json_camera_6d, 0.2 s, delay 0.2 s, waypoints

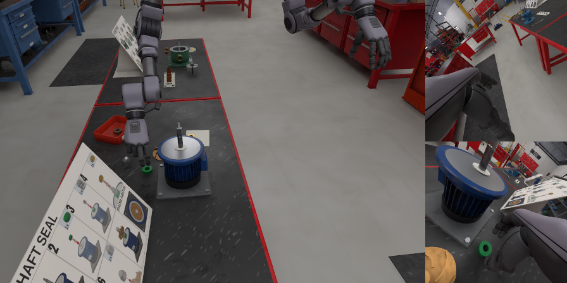R -237 55 1093, 0 82 57, 20 55 -81, 52, tips 15 13 124, 24 80 125, 5 81 125, -11 40 66, -27 38 59. L 513 -278 1059, 1 83 56, -31 -53 79, 96, tips 15 12 123, 26 -105 124, 5 -106 125, -16 -106 122, -40 -102 103. Base. Camera 1520, -1 -83 -56
{"right": {"position": [-0.237, 0.055, 1.093], "rotation": [0.980, -0.117, 0.162, 0.199, 0.555, -0.808], "gripper": 0.052, "thumb": [0.015, 0.013, 0.124], "index": [0.024, 0.080, 0.125], "middle": [0.005, 0.081, 0.125], "ring": [-0.011, 0.040, 0.066], "little": [-0.027, 0.038, 0.059]}, "left": {"position": [0.513, -0.278, 1.059], "rotation": [-0.950, 0.182, -0.253, -0.312, -0.532, 0.787], "gripper": 0.096, "thumb": [0.015, 0.012, 0.123], "index": [0.026, -0.105, 0.124], "middle": [0.005, -0.106, 0.125], "ring": [-0.016, -0.106, 0.122], "little": [-0.040, -0.102, 0.103]}, "base": [0.000, 0.000, 0.000]}

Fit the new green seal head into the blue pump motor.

{"right": {"position": [-0.237, 0.065, 1.098], "rotation": [0.981, -0.113, 0.160, 0.195, 0.555, -0.808], "gripper": 0.052, "thumb": [0.015, 0.013, 0.124], "index": [0.024, 0.080, 0.125], "middle": [0.005, 0.081, 0.125], "ring": [-0.012, 0.040, 0.065], "little": [-0.027, 0.038, 0.058]}, "left": {"position": [0.513, -0.277, 1.059], "rotation": [-0.950, 0.182, -0.253, -0.312, -0.532, 0.787], "gripper": 0.096, "thumb": [0.015, 0.012, 0.123], "index": [0.026, -0.105, 0.124], "middle": [0.005, -0.106, 0.125], "ring": [-0.016, -0.106, 0.122], "little": [-0.040, -0.102, 0.103]}, "base": [0.000, 0.000, 0.000]}
